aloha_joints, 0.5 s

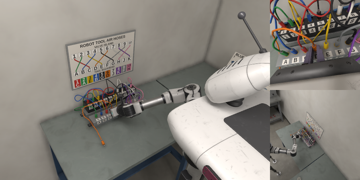R joints 42 94 -109 115 -153 59 91, 844 125 66, 80 11 -58, 14 -99 1, 12. Torso joints 621. Base. Camera -145 543 1025, 69 -40 -60, -46 -88 6
[0.731, 1.635, -1.896, 2.001, -2.677, 1.035, 1.588, 0.11, 0.621, 0.000, 0.000, 0.000]

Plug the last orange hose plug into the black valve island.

[0.731, 1.633, -1.896, 1.999, -2.678, 1.033, 1.587, 0.22, 0.621, 0.000, 0.000, 0.001]
